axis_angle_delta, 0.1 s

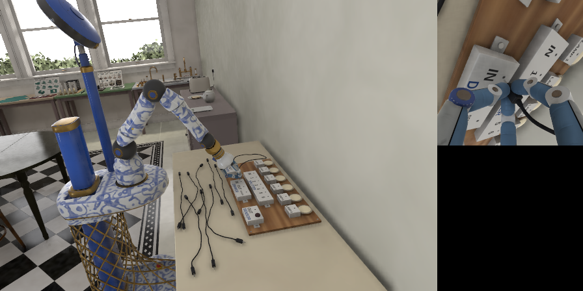R 585 -67 74, 55 1 -83, 83 -1 55, 6, tips 0 -9 145, 12 4 145, -11 3 145. Base. Camera 347 -1290 750, 12 92 -38, 98 -16 -9

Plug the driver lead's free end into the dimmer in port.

position: 0.6 -0.1 -0.7; rotation: -0.27 0.96 0.04 0.9; gripper: 0.0; thumb: 0.0 0.1 -0.1; index: -1.5 -0.3 -0.8; middle: 1.7 -0.3 -0.9
base: 0.0 0.0 0.0
